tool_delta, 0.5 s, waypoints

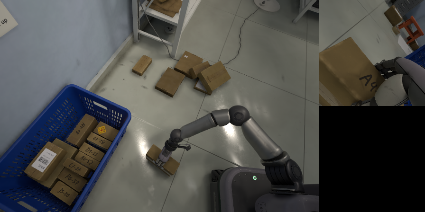R 122 963 148, 0 100 0, -57 0 -82, 69, tips 13 3 105, 17 87 104, 3 84 105, -10 84 102. Base. Camera 1104, 9 89 45, 100 -10 0

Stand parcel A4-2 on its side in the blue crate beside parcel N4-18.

R500500481500500500482t501532494i500483503m500484499r501492501 B500500500
